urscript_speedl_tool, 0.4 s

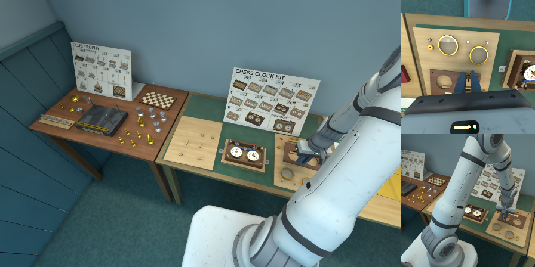R 442 673 367, 0 100 0, -99 0 13, 11. Base. Camera 764, 0 79 61, 100 0 0

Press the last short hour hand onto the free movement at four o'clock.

speedl(in_tool([-0.021, 0.199, 0.002, -0.01, -0.02, 1.64]), a=5)
rq_move(254)
set_base([0.000, 0.000, 0.000])
